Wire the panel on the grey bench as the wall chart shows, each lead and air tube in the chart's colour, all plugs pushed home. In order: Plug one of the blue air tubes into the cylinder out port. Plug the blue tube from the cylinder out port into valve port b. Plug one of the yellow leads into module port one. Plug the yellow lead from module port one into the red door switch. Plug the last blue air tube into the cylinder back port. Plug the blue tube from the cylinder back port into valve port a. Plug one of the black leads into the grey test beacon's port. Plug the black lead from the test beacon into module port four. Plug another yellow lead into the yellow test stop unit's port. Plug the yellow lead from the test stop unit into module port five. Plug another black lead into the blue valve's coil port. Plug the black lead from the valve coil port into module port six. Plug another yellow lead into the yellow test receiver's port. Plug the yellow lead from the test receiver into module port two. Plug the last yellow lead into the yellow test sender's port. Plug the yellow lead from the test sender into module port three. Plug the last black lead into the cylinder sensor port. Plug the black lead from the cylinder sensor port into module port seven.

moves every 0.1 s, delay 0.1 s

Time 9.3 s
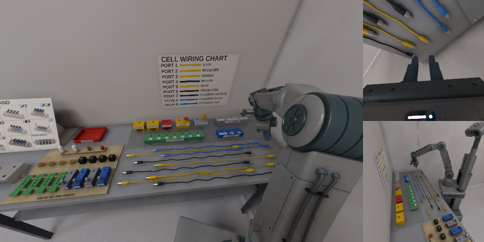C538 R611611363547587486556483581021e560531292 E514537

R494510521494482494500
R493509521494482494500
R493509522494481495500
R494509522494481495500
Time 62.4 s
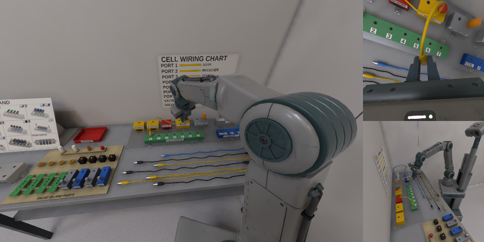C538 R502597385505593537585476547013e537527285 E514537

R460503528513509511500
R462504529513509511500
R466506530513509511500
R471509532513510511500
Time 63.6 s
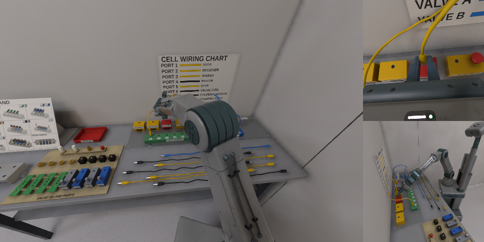C538 R474615423494567574600500509013e516543307 E514537

R501507504
hold
hold
hold
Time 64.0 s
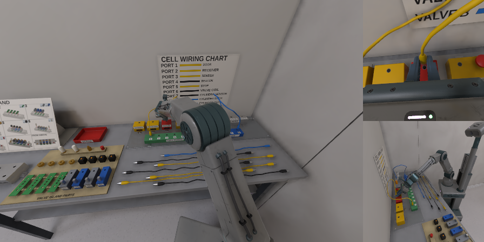C538 R474618426494567574600500509013e514545309 E514537

R500500500
hold
R500503499
R500505499
R500506499
R500505499
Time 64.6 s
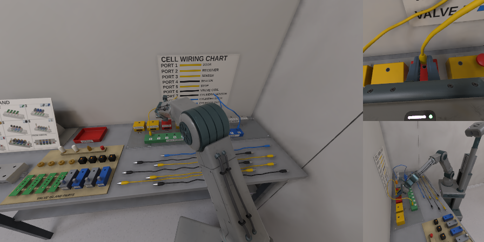C538 R474620425494567574600500509013e514546309 E514537

R500506499
R500506499
R500506500
R500505500
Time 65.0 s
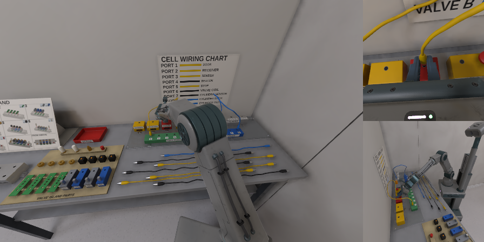C538 R474622425494567574600500509013e512546309 E514537

R500506500
R500506500
R500506500
R500506500
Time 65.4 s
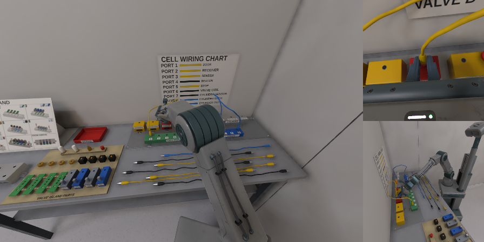C538 R474624425494567574600500509013e511547310 E514537

R500508500
R500509500
R500510500
R500512500
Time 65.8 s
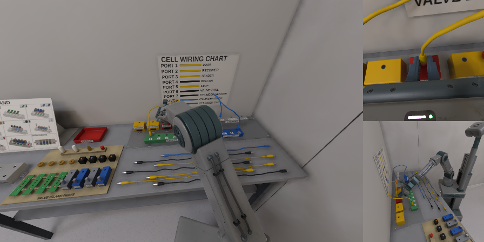C538 R474626425493566575600500509013e510547310 E514537

R500514500
R500516500
R500514500
R500516500
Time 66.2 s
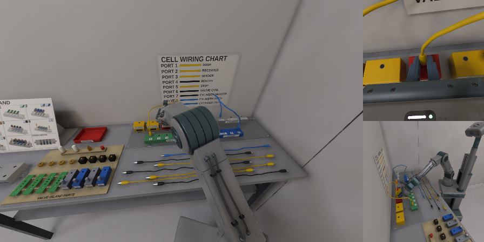C537 R474627426493565576600500509013e508548310 E514537

R500519500
R500502501500500500500
R500502501498500499500
hold
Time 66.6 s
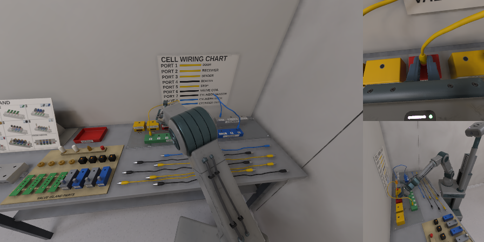C538 R474627425493565576600500509013e507548308 E514537

hold
hold
hold
R500500500
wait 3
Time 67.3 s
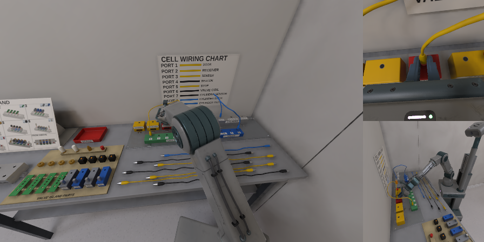C538 R474627425494566575600500509013e509548309 E514537

R500500500500500500510
R500500500500500500507
hold
hold
hold
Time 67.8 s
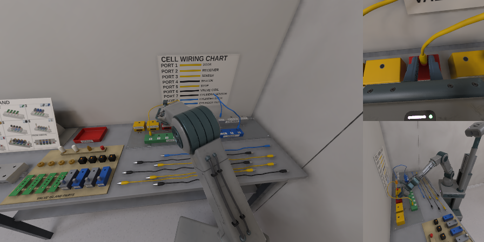C538 R474627425494566575600500509020e509548309 E514537

R501498497499500500500
R501495493
R502487485499500500500
R502479476498499499500
R503470467497498498500
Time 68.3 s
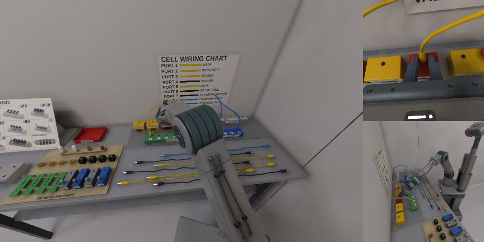C538 R474625422494567574600499509020e510545307 E514537

R504465461495496495500
R503462459492494492500
R504460460491492489500
R504458464490491488500
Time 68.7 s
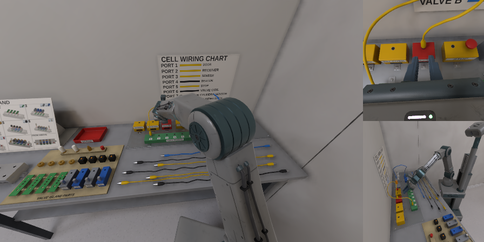C538 R475611407494572569599494514020e520535296 E514537

R504456469489490487500
R508457475489490487500
R515462479489490487500
R526472481489491487500
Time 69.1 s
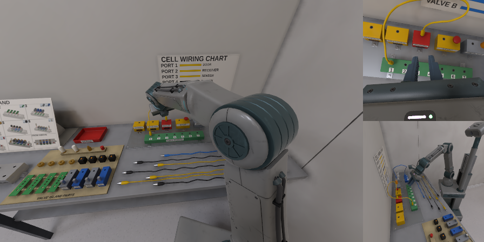C538 R478594394499581558593480529020e527530289 E514537

R538484483488491487500
R548494484489491487500
R553500485489490487500
R555505487489490487500
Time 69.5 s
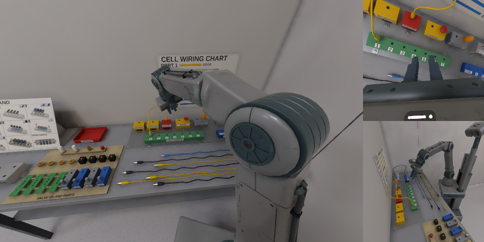C538 R492586387508589546584469545020e533528285 E514537

R555510490489491487500
R554515492489491488500
R554518494489491488500
R554520496489491487500
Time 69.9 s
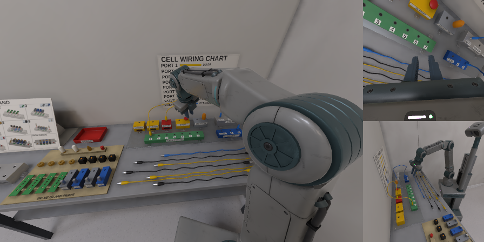C538 R514589382518592534570464561020e538526282 E514537

R554521497490491487500
R553521498490490487500
R554521497489490487500
R553521498489491487500
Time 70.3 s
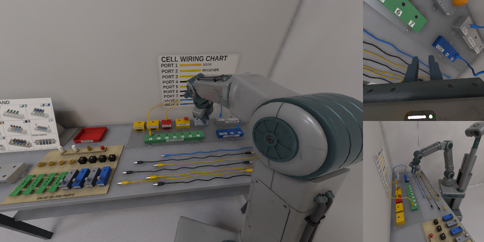C538 R536598381531592523554463575020e540527284 E514537

R553521497490491487500
R553521497490491487500
R554521497490491487500
R554520498490491487500
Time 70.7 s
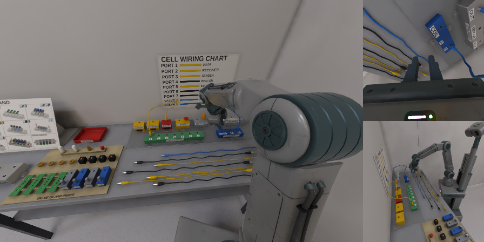C538 R558606379545588515537467587020e543528288 E514537

R554518497490490487500
R554517497490490487500
R555516497490490488500
R555516497489490488500
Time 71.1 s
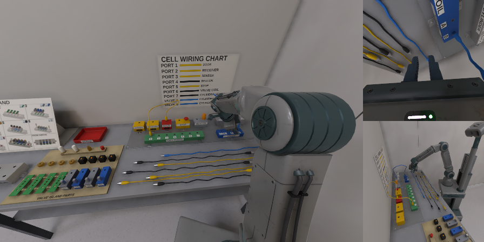C538 R580614378558581509519476595020e546530293 E514537

R555515497489490488500
R554515498489491487500
R553516498490491487500
R546518498492491488500
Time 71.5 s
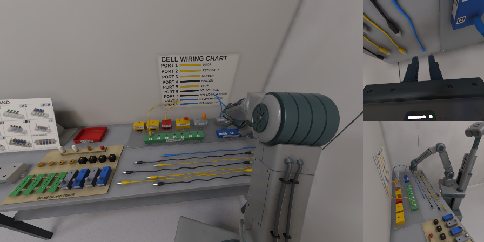C538 R603621377570571506502490599020e550533299 E514537

R536519498494493490500
R523517498496495492500
R512514500498497495500
R505509500499498498500
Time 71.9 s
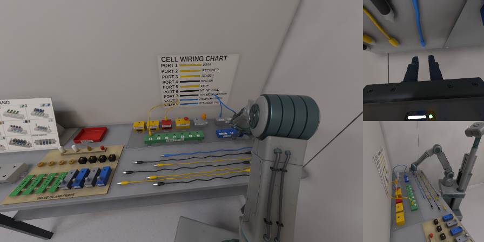C538 R618628376579561507491500600020e553537306 E514537

hold
hold
hold
R507502500
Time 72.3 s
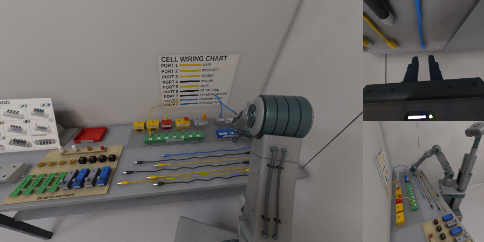C538 R620631376580559508489501599020e553538308 E514537

R515506501
R526510502501500499500
R530513503
R527515502
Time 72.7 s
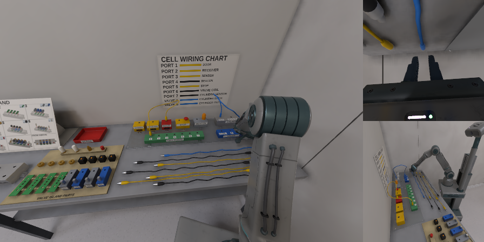C538 R627634377581559508489501599020e555540310 E514537

R519515502501499500500
R510513501
R504512500
R500509500
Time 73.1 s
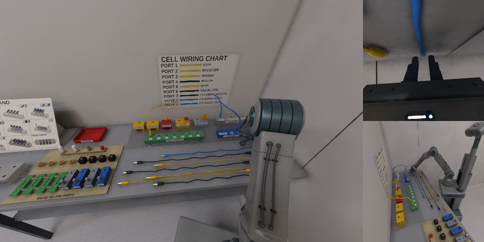C538 R634640378581559509489500599020e558544315 E514537

R499506500
hold
hold
hold
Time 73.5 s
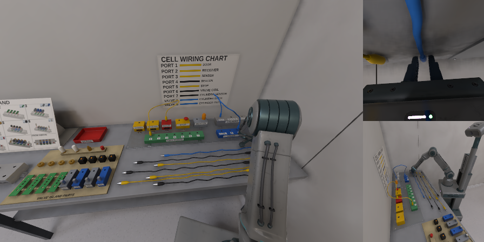C538 R634642378581559509489500599020e558545316 E514537

R500500500500500500480
hold
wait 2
R500499500
R500495500
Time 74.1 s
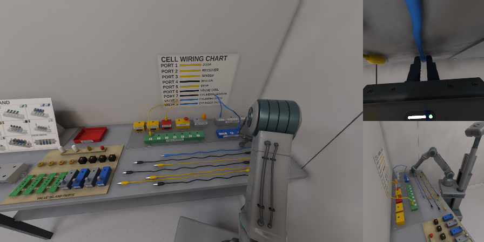C538 R634642378581559509489500599011e558545316 E514537

R500490500501501501500
R499482500502503504500
R498477502504506507500
R497473504507508509500
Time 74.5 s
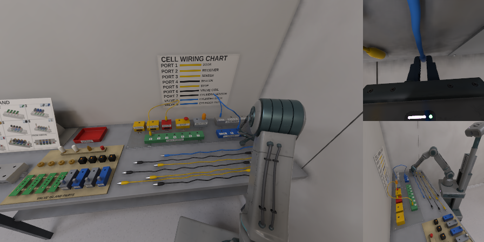C538 R634638377579560509491498600011e559543314 E514537

R496473506508510511500
R495472507509511512500
R494473508510511512500
R493474509510511512500
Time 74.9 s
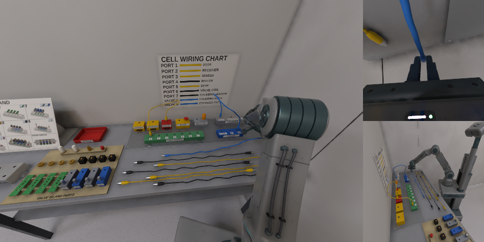C538 R632627380571570506505487599011e561539307 E514537

R492474510510511512500
R492474511510512512500
R492474511510512513500
R492474512510511513500
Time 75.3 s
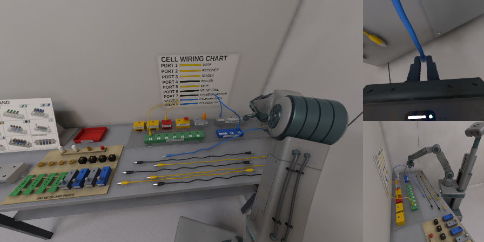C538 R629616384559580506524475594011e564538304 E514537

R492475511510511513500
R491475512510512512500
R491475512510512512500
R491477514510511513500
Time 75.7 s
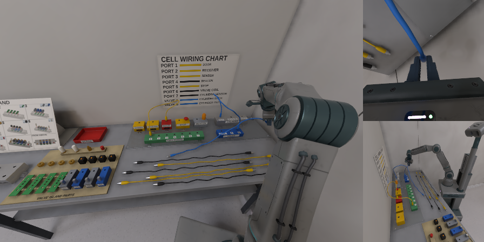C538 R625605389545589510544469584011e566538303 E514537

R492481515510511513500
R493487519510512512500
R493492523510512512500
R493497526510511513500
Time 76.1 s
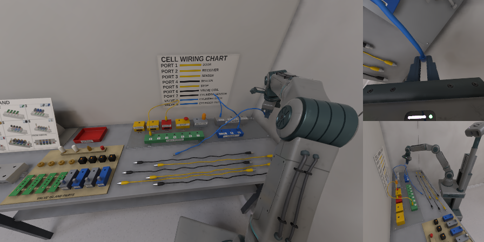C538 R622597395531594516563467571011e569540305 E514537

R494501528511511513500
R495503528511512512500
R494502528510512512500
R494502528510511512500
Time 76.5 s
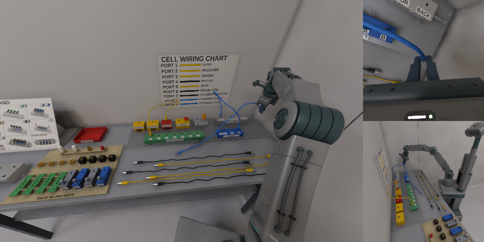C538 R619597406518595526579471554011e574545310 E514537

R494503529510511512500
R494504528510511512500
R494505527510511513500
R496509525511511513500
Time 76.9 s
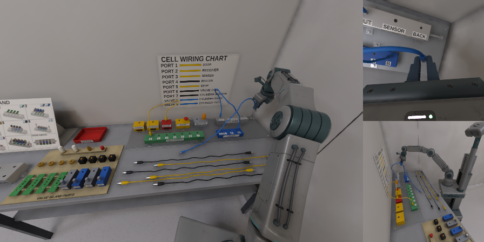C538 R617598418507593537591479537011e578551316 E514537

R497513523511512512500
R498518521510511511500
R498521520509510511500
R498526521508508509500
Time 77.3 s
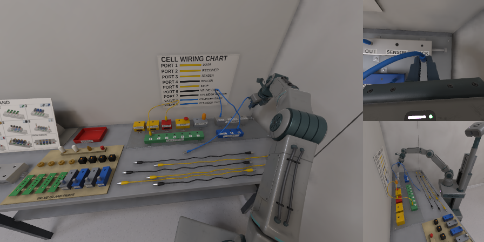C538 R615603428498587550598491519011e581555318 E514537

R497528522506506506500
R497528520504504503500
R498525516
R499518509
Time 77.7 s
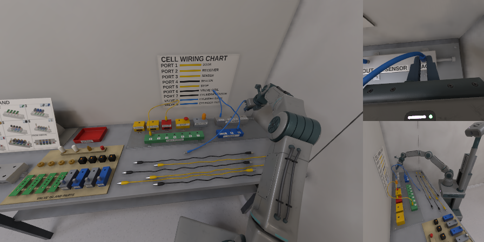C538 R614615436495582557600500509011e583560321 E514537

R500512505
hold
R500502500
hold
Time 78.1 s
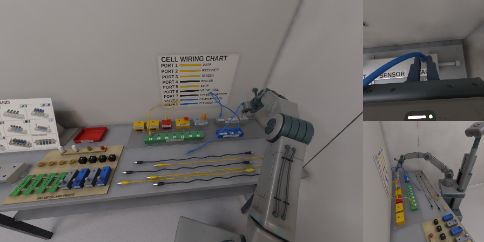C538 R614620439495581558600500509011e584564324 E514537

R500499499500500501500
hold
hold
hold
